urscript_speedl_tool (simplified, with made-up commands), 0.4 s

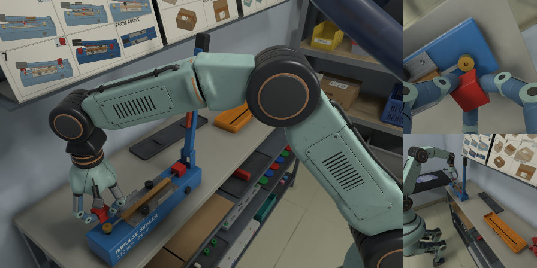R -218 527 459, -1 100 1, -99 -2 11, 29, tips 0 -22 146, 17 10 145, -22 13 146. Base. Camera 1489, 1 57 82, 100 -1 0

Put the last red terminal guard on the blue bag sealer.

speedl(in_tool([0.029, -0.030, 0.015, 0.02, 0.02, 0.00]), a=5)
rq_move(230)
set_thumb([0.000, -0.011, 0.009])
set_index([0.016, 0.008, 0.012])
set_middle([-0.015, 0.007, 0.012])
set_base([0.000, 0.000, 0.000])
